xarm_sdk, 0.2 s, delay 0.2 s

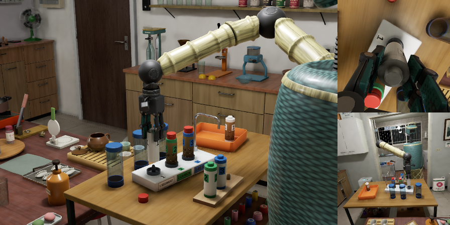R 713 74 1088, -1 -1 -100, 95 31 -1, 40. Base. Camera -454 936 1616, 75 -60 -29, -63 -78 -1
arm.set_servo_cartesian([713.2, 74.0, 1088.2, -179.2, 0.2, 107.8])
arm.set_gripper_position(303)
base.move(0.0, 0.0, 0.0)

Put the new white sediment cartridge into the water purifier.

arm.set_servo_cartesian([714.7, 73.4, 1081.5, -179.6, 0.1, 107.7])
arm.set_gripper_position(230)
